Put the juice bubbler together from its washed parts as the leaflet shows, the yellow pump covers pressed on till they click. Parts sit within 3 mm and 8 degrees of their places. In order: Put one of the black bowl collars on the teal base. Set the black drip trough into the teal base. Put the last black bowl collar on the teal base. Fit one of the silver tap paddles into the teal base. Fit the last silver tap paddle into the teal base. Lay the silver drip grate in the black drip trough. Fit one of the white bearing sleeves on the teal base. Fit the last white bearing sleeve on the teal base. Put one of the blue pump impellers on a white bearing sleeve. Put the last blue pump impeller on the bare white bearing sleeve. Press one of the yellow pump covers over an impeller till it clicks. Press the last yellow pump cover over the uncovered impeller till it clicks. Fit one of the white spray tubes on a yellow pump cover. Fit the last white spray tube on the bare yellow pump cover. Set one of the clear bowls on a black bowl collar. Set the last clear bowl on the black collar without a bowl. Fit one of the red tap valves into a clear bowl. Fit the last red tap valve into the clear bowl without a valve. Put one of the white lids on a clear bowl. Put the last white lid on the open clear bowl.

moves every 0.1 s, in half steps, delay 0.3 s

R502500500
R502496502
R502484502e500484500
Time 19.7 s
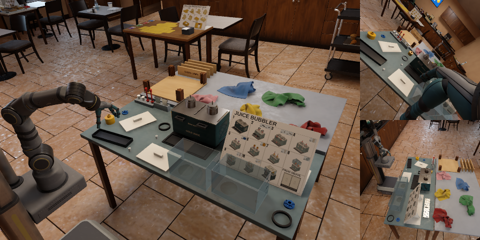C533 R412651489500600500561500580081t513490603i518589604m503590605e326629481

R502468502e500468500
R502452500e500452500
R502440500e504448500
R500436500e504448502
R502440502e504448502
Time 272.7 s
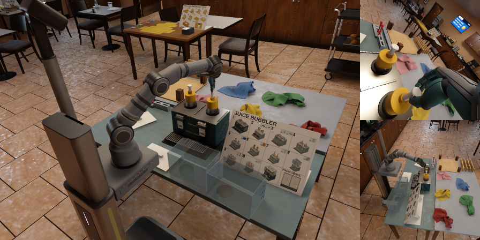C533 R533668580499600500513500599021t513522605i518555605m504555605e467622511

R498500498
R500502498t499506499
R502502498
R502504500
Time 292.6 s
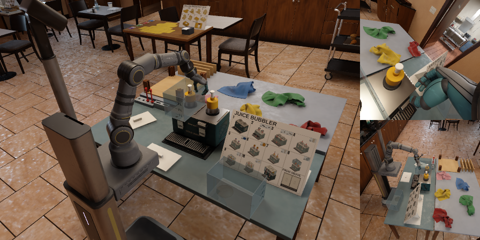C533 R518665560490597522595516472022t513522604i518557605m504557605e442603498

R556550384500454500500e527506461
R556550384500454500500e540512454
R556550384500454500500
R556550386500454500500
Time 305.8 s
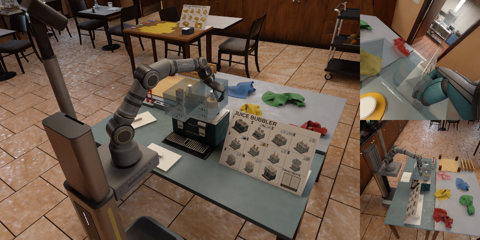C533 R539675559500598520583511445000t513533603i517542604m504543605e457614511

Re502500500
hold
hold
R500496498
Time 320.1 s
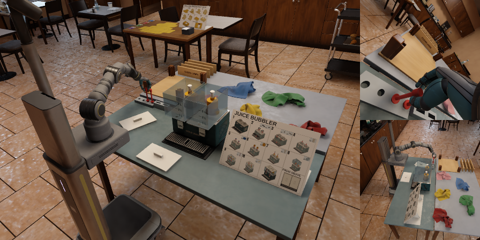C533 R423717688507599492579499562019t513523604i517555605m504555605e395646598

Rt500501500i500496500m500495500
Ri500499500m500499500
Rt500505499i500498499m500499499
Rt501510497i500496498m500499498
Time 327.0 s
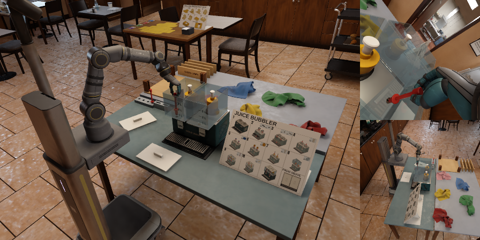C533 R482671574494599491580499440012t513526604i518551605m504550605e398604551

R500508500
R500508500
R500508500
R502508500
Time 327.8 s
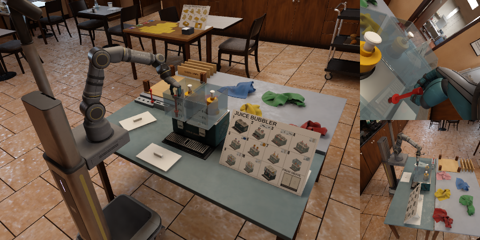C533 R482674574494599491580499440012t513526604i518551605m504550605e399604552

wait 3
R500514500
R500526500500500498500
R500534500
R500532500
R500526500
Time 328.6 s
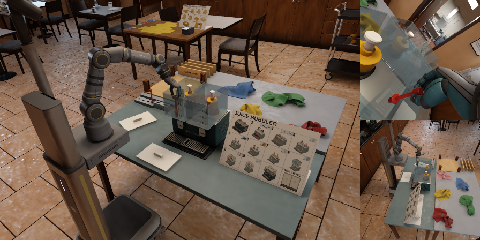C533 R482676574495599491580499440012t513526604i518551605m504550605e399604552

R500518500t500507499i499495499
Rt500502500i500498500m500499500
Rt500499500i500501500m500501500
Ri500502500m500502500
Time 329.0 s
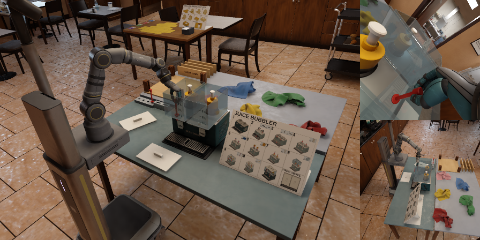C533 R482681573495599491580498440012t513526604i518551605m504550605e400605553

Rt500498500i500502500m500502500
Rt500498500i500503500m500503500
Rt500496500i500504500m500504500
Rt500497500i500504500m500506500
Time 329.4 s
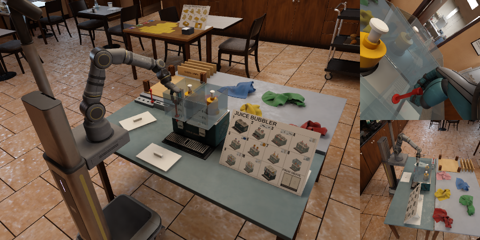C533 R482681574495599491580498440015t513524604i518552605m504551605e400605553

Ri500503500
Ri500502500
hold
hold
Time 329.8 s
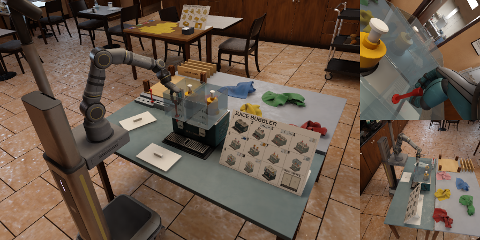C533 R482681574495599491580498440022t513521604i518556605m504556605e400605553

hold
R500484500
R500462500
R502432500
R500410504t500499500i500501500
R494396519500494500500
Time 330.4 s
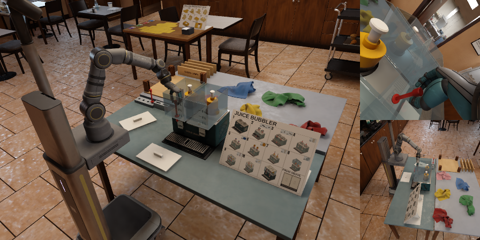C533 R482680574495599491580498440025t513521604i518558605m504558605e399604553

R483398540500486500500
R467424573500478502500
R454460599500474502500
R446496619500470502500
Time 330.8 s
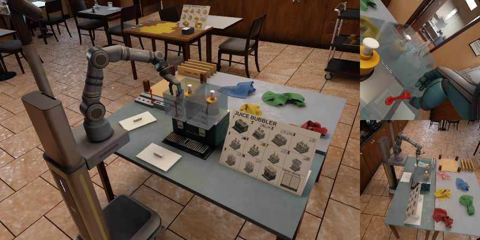C533 R481665575496599491581498441025t513520604i518558605m504558605e396603550

R446522623500470500500
R446540623500468500500
R446550619500468500500
R446552619500468502500e516516536
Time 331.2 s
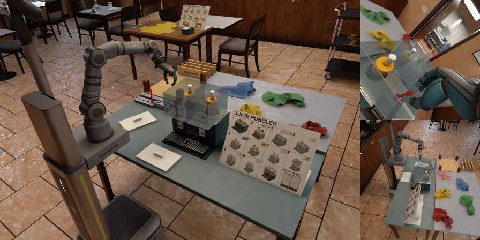C533 R474659591497599490589498455026t513520604i518559605m504558605e394603553

R446554619502470502500
R448554617502470502500
R448554617502470500500
R446554617500468500500
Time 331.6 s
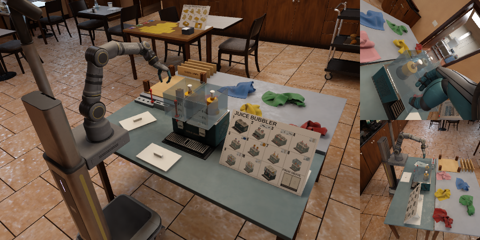C533 R464667612498599489596498472026t513520604i518559605m504558605e396605559

R446554619502468500500
R446554619502468500500
R448554617502470500500
R448554617502470500500
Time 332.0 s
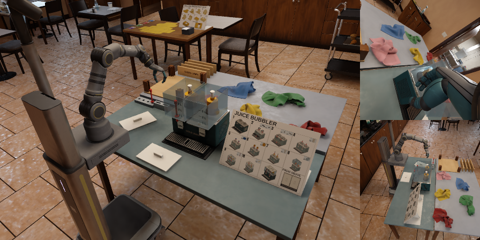C533 R455676632500599489599499489026t513520604i518559605m504558605e398611569

R448554617502468502500
R448558615502468502500
R449562611500468500500
R454570603502470500500
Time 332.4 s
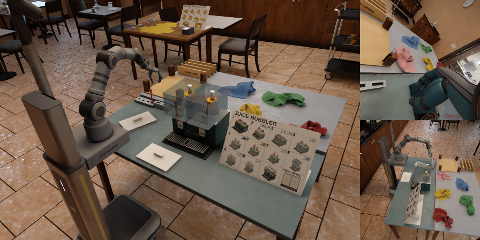C533 R446685652501599489600499507026t513520604i518559605m504558605e399620581

R457574594502472500500
R467572573502476500500
R476562554502480500500
R486546535502484500500
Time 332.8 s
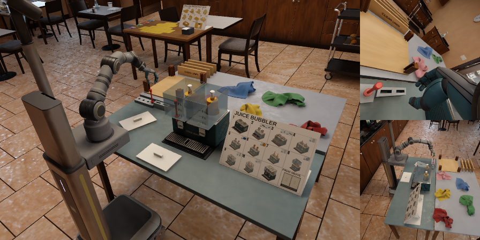C533 R437696671503599489597500525026t513520604i518559605m504558605e398634592

R493532521502490500500
R497520512
R499512506500496500500
R500506504
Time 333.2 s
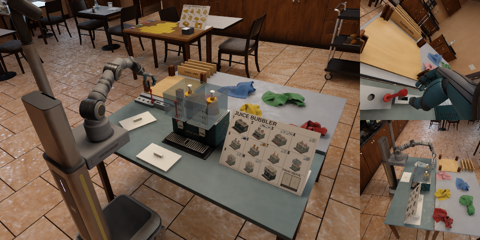C533 R433706680504599490593500536026t513520604i518559605m504558605e396643597

hold
hold
hold
hold
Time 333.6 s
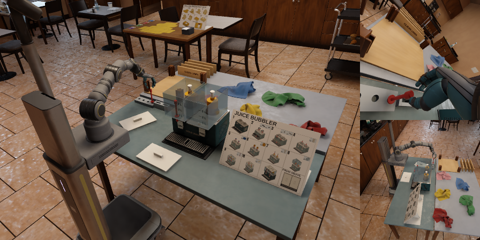C533 R432709682504599490592500539026t513520604i518559605m504558605e396645598

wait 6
R502498496
hold
hold
hold
hold
R500510498
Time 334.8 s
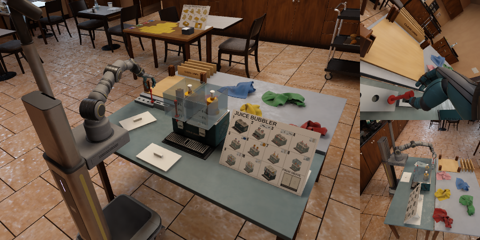C533 R432709681504599490592500539026t513520604i518559605m504558605e396644597

R500522496
R500532496
R502532498
R502526498
R502520498
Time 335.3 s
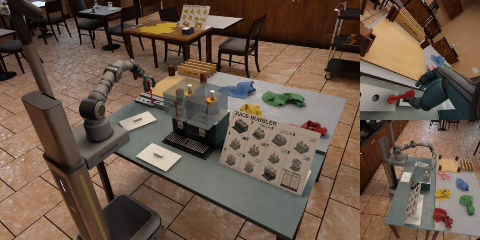C533 R432711681504599490592500539026t513520604i518559605m504558605e396645598

R500514498502500500500
R500510498
hold
hold
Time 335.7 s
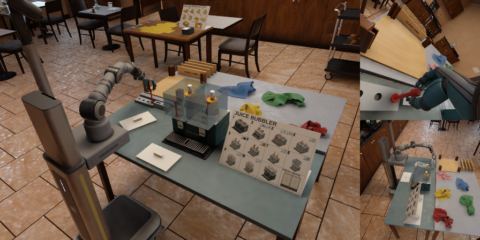C533 R432716681504599490592500539026t513520604i518559605m504558605e396647598

hold
Rt500505500i500495500m500495500
hold
Ri500495500m500495500
Rt500504500i500495500m500494500
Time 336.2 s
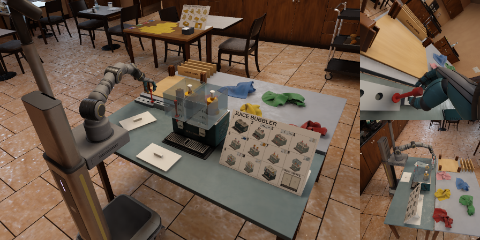C533 R432717681504599491592500539026t513520604i518558605m504558605e396647598

Rt500503500i500495500m500494500
Rt500504500i500495500m500494500
Rt500500499i500499500m500498500
Rt500505499i499497499m500499499
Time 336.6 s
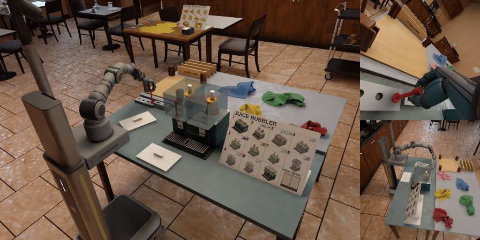C533 R432717681504600491592500539014t513525604i518553606m504551606e396647598

Rt501509497i499495498m500498498
Rt501512497i499493497m500497498
hold
Rt501511497i500493498m500496499
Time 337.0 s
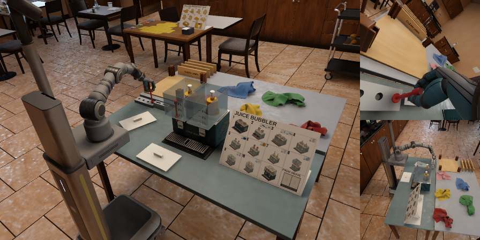C533 R432717681504600491592500539013t513525604i518551606m503549606e396647598

hold
hold
R502482500
R502464498
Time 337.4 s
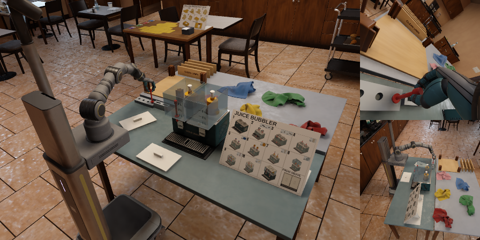C533 R432717681504600491592500539011t513526604i518551605m503549605e396647598

R505436493500502500500
R510418483500504500500
R518398470500510500500e511440471
R525386461500512500500
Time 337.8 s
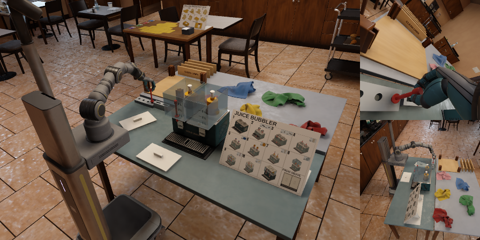C533 R432713681504600491592500539011t513526604i518551606m503549606e396644597

R530378453500516500500
R532374451500516500500
R530374451498516500500
R532374451498516500500
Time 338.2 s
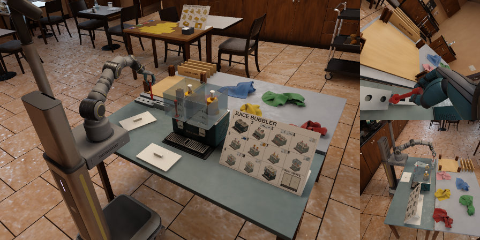C533 R435696676504600491594500534011t513526604i518551606m503549606e398633592

R530374451498516500500
R532376449500516500500
R532378447500516500500
R535380444500516500500
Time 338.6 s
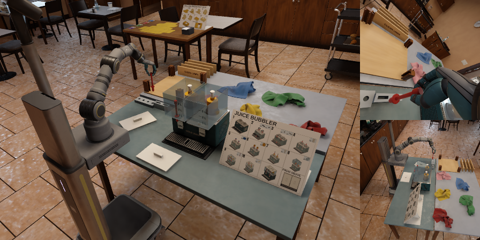C533 R440675668503599490597500525011t513526604i518551606m503549606e398625586

R540386436498516500500
R547394427500516500500
R554408416498516500500
R557422406500516500500
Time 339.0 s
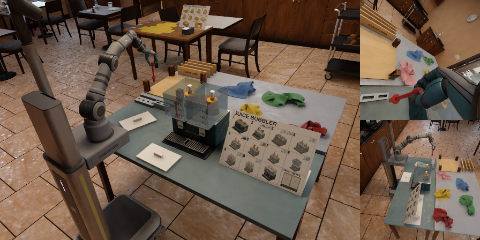C533 R446654660502600491599499516011t513526604i518551606m503549606e398621582

R562440396498516502500
R567454389500516500500
R572468385500514500500
R572478384500516500500
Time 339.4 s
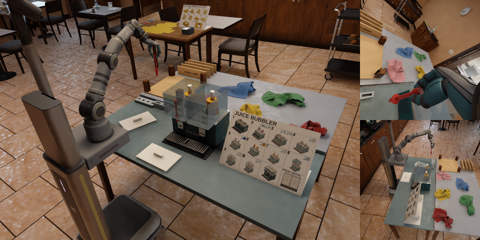C533 R454639645501600490600500506011t513526604i518551606m503549606e400615575

R572484384500516500500
R572486384500516500500
R572488384500516500500e506482448
R572488384500516500500e509486455
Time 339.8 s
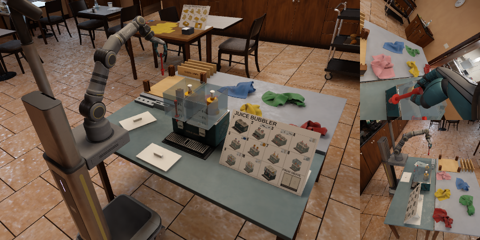C533 R466634626500600490600500497011t513526604i518551606m503549606e400609563

R572488384498516500500
R572486385498516500500
R572486385498516500500
R572486385500516500500
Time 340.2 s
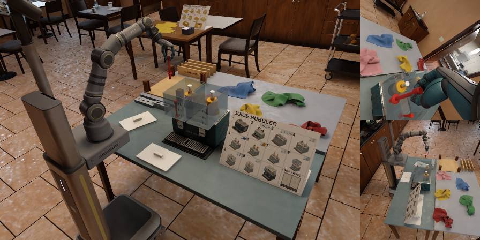C533 R478632606499600491599500488011t513526604i518551606m503549606e401606555

R572488384500516500500
R572490384500516500500
R572492384500516500500
R572494385500514500500
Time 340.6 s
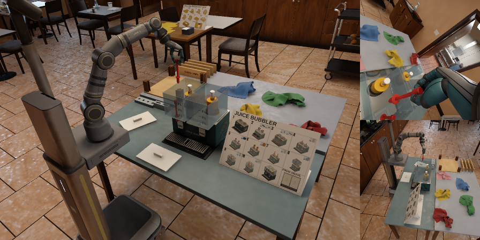C533 R491629587498600490598500479011t513526604i518551606m503549606e404606551

R572504385500514500500
R567520389500514498500
R557552408498514498500
R542584432498512498500
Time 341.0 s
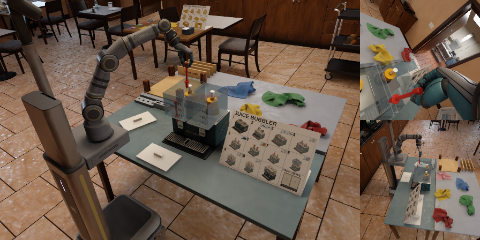C533 R503628567497600491595500470011t513526604i518551606m503549606e412609548

R522612464
R510626485
R500628496
R500622500
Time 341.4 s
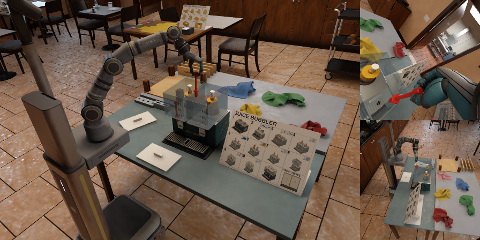C533 R512638552497600491593500463011t513526604i518551606m503549606e414610545

R498604502t500510497i499492497m501496498
R500584502
R500558500
R500540500
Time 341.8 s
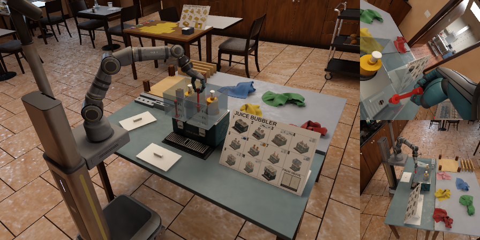C533 R513661551497599490593499462011t513526604i518551606m503549606e413609545

R500524500
R500514502
R500508502
hold
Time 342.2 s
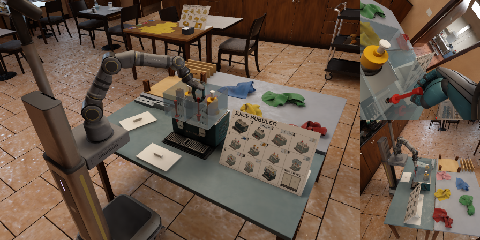C533 R513669551497599491593499462011t512526604i518550605m504548605e413610546

hold
hold
hold
hold
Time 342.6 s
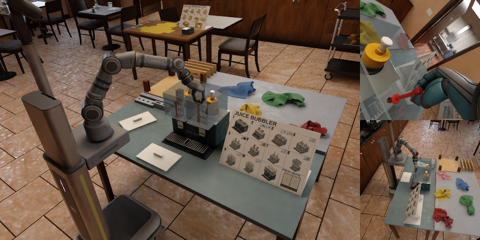C533 R513671551497600491593499462011t512526604i518550605m504548605e413610546

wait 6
R500500502
hold
hold
R502504498
R504508498
R504510498
R502510500
R500508500
R500508500
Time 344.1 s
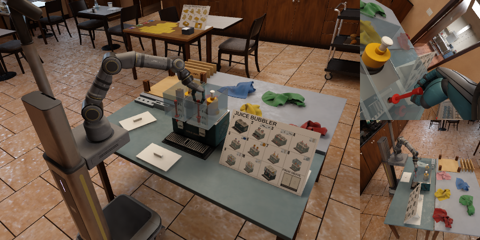C533 R513672551497599491593499462011t512526604i518550605m504548605e414610546

R500508500
R500510500
hold
hold
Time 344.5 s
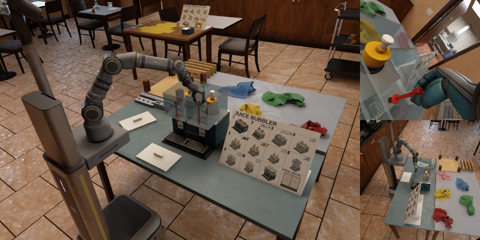C533 R513673551497600491593499462011t512526604i518550605m504548605e414610546

hold
Rt502511497i500493498m500497498
hold
hold
